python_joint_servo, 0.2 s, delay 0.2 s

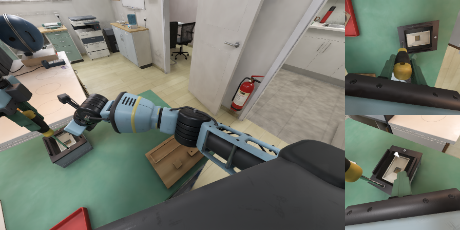R joints 92 -14 -72 59 -120 47 2, 559 275 119, 32 71 -63, 91 -41 -1, 0. L joints 147 48 -118 97 -68 87 141, 503 299 234, 0 1 -100, 99 15 0, 33. Torso joints 446. Base. Head -18 47. Camera 166 -25 499, 65 -21 -73, -31 -95 0
right.servo_j([1.603, -0.239, -1.264, 1.024, -2.095, 0.815, 0.040])
right.gripper.move(0.000)
left.servo_j([2.563, 0.841, -2.067, 1.685, -1.187, 1.521, 2.458])
left.gripper.move(0.033)
torso.move(0.446)
base.move(0.000, 0.000, 0.000)
head.move(-0.312, 0.816)

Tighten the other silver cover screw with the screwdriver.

right.servo_j([1.602, -0.241, -1.264, 1.019, -2.092, 0.813, 0.036])
left.servo_j([2.507, 0.873, -1.994, 1.701, -1.222, 1.550, 1.526])
left.gripper.move(0.000)
head.move(-0.309, 0.817)
